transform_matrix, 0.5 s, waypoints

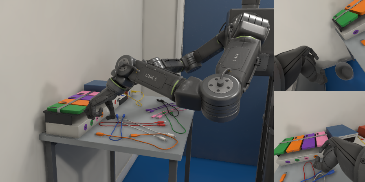R 573 1 963, 33 67 -66, 89 -45 -1, 6, tips 14 26 91, 15 53 92, 6 37 62, -8 34 55, -18 33 50. L 515 369 953, 0 -1 -100, -95 -30 0, 23, tips 14 -14 91, 14 -63 91, 5 -36 62, -8 -34 56, -18 -33 50. Base. Camera 178 1122 1255, 26 -93 -24, -96 -27 1
right matrix: 0.303 0.895 0.327 0.573 0.589 -0.446 0.674 0.001 0.749 -0.012 -0.663 0.963; gripper: 0.006; thumb: 0.014 0.026 0.091; index: 0.015 0.053 0.092; middle: 0.006 0.037 0.062; ring: -0.008 0.034 0.055; little: -0.018 0.033 0.050
left matrix: 0.297 -0.955 -0.003 0.515 -0.955 -0.297 -0.005 0.369 0.004 0.004 -1.000 0.953; gripper: 0.023; thumb: 0.014 -0.014 0.091; index: 0.014 -0.063 0.091; middle: 0.005 -0.036 0.062; ring: -0.008 -0.034 0.056; little: -0.018 -0.033 0.050
base: 0.000 0.000 0.000

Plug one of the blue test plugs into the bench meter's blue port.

right matrix: 0.208 0.976 0.069 0.574 0.934 -0.219 0.281 -0.015 0.289 0.006 -0.957 0.922; thumb: 0.015 0.026 0.090; middle: 0.005 0.037 0.061; ring: -0.009 0.034 0.055; little: -0.018 0.033 0.049
left matrix: 0.297 -0.955 -0.003 0.515 -0.955 -0.297 -0.006 0.369 0.005 0.005 -1.000 0.953; gripper: 0.008; thumb: 0.014 -0.022 0.090; index: 0.015 -0.052 0.091; middle: 0.005 -0.036 0.063; little: -0.018 -0.033 0.049
